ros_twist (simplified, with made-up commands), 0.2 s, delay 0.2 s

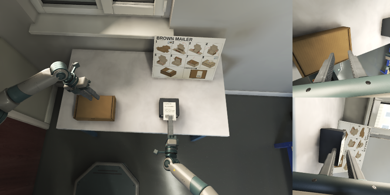R 540 -458 878, 99 2 -13, 13 0 99, 30. L 624 -12 975, -16 -40 -90, 2 -92 40, 40. Base. Camera 289 -321 1969, 33 1 -94, 4 -100 0

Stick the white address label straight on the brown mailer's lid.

right_twist: {linear: {x: 0.000, y: 0.000, z: 0.000}, angular: {x: 0.00, y: 0.00, z: 0.00}}
right_gripper: {position: 0.000}
left_twist: {linear: {x: 0.000, y: 0.000, z: 0.000}, angular: {x: 0.00, y: 0.00, z: 0.00}}
left_gripper: {position: 0.040}
cmd_vel: {linear: {x: 0.000, y: 0.000}, angular: {z: 0.00}}
